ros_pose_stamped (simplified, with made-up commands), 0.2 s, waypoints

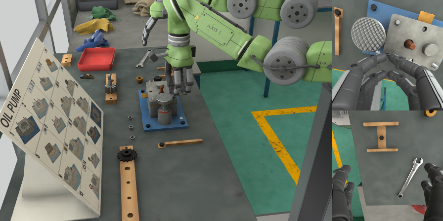R 444 -432 111, 0 0 -100, 100 1 0, 126, tips 18 -74 147, 18 74 146, -18 74 147, -18 -75 147. L 442 -66 92, 1 0 -100, 23 -97 0, 1, tips 18 8 147, 18 -9 147, -18 -8 147, -18 7 147. Base. Camera 584 834 606, -10 -84 -54, -99 12 -2
right_pose: {position: {x: 0.4442, y: -0.4319, z: 0.1113}, orientation: {x: -0.704, y: -0.710, z: 0.001, w: 0.001}}
right_gripper: {position: 0.1261}
right_thumb: {thumb_x: 0.0184, thumb_y: -0.0741, thumb_z: 0.1468}
right_index: {index_x: 0.0184, index_y: 0.0739, index_z: 0.1465}
right_middle: {middle_x: -0.0184, middle_y: 0.0736, middle_z: 0.1466}
right_ring: {ring_x: -0.0184, ring_y: -0.0745, ring_z: 0.1468}
left_pose: {position: {x: 0.4423, y: -0.0659, z: 0.0919}, orientation: {x: -0.993, y: -0.117, z: -0.003, w: 0.000}}
left_gripper: {position: 0.0008}
left_thumb: {thumb_x: 0.0181, thumb_y: 0.0080, thumb_z: 0.1468}
left_index: {index_x: 0.0184, index_y: -0.0088, index_z: 0.1474}
left_middle: {middle_x: -0.0184, middle_y: -0.0079, middle_z: 0.1470}
left_ring: {ring_x: -0.0184, ring_y: 0.0075, ring_z: 0.1469}
base: {forward: 0.0000, left: 0.0000, turn_left: 0.000}

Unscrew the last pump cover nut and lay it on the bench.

right_pose: {position: {x: 0.4444, y: -0.4323, z: 0.1110}, orientation: {x: -0.704, y: -0.710, z: 0.001, w: 0.001}}
right_thumb: {thumb_x: 0.0184, thumb_y: -0.0743, thumb_z: 0.1460}
right_index: {index_x: 0.0184, index_y: 0.0735, index_z: 0.1467}
right_middle: {middle_x: -0.0184, middle_y: 0.0745, middle_z: 0.1469}
right_ring: {ring_x: -0.0184, ring_y: -0.0744, ring_z: 0.1469}
left_pose: {position: {x: 0.4428, y: -0.0661, z: 0.0903}, orientation: {x: -0.996, y: -0.091, z: 0.001, w: -0.001}}
left_gripper: {position: 0.0000}
left_thumb: {thumb_x: 0.0181, thumb_y: -0.0010, thumb_z: 0.1428}
left_index: {index_x: 0.0184, index_y: 0.0052, index_z: 0.1404}
left_middle: {middle_x: -0.0184, middle_y: 0.0051, middle_z: 0.1410}
left_ring: {ring_x: -0.0184, ring_y: -0.0055, ring_z: 0.1409}
base: {forward: 0.0000, left: 0.0001, turn_left: 0.000}
